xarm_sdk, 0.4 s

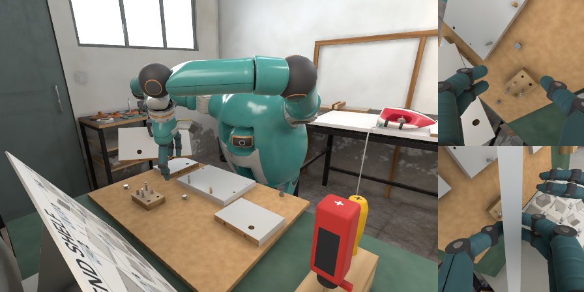R 479 -82 190, 40 57 -72, 32 64 69, 12, tips 0 -14 144, 12 15 146, -12 15 145. L 533 71 151, -25 -26 -93, 74 57 -36, 71, tips 0 49 146, 12 -39 147, -12 -39 147. Base. Camera 874 567 391, -69 -64 -32, -67 74 -3
right.set_servo_cartesian([478.5, -82.3, 189.8, 135.9, 4.2, 149.3])
right.set_gripper_position(78)
right.move_thumb(0.0, -13.8, 144.2)
right.move_index(11.5, 15.0, 145.8)
right.move_middle(-11.5, 14.6, 145.5)
left.set_servo_cartesian([533.0, 71.0, 150.8, -159.2, 3.1, 128.6])
left.set_gripper_position(477)
left.move_thumb(0.0, 48.9, 145.6)
left.move_index(11.5, -39.0, 146.6)
left.move_middle(-11.5, -38.9, 146.6)
base.move(0.0, 0.0, 0.0)

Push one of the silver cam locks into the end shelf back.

right.set_servo_cartesian([487.8, -160.4, 196.5, 135.9, 4.2, 149.3])
right.set_gripper_position(0)
right.move_thumb(0.0, 12.6, 128.8)
right.move_index(11.5, -7.9, 134.8)
right.move_middle(-11.5, -6.4, 135.5)
left.set_servo_cartesian([500.9, 68.8, 75.2, -177.1, 0.9, 115.7])
left.set_gripper_position(261)
left.move_thumb(0.0, 33.0, 145.7)
left.move_index(11.5, -20.0, 146.7)
left.move_middle(-11.5, -19.8, 146.7)
